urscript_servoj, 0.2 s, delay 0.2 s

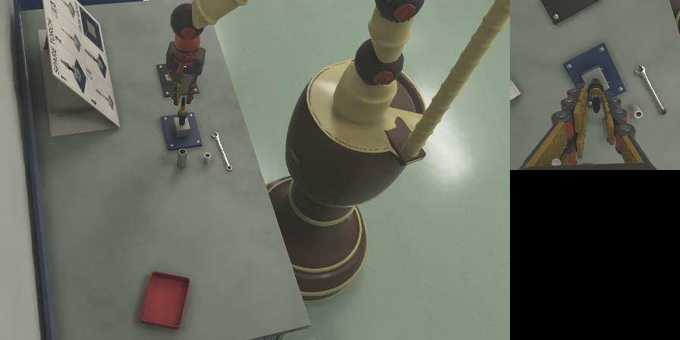R joints 20 6 30 99 0 44 103, 511 -176 161, 0 0 -100, -83 55 0, 18. Torso joints 247. Base. Camera 932 759 1432, -33 -43 -84, -90 42 14
servoj([0.3552, 0.1047, 0.5267, 1.7341, 0.0050, 0.7755, 1.8003])
rq_move(219)
set_torso([0.247])
set_base([0.000, 0.000, 0.0000])

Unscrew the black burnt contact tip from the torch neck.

servoj([0.3467, 0.0980, 0.5295, 1.7437, 0.0040, 0.7759, 2.7705])
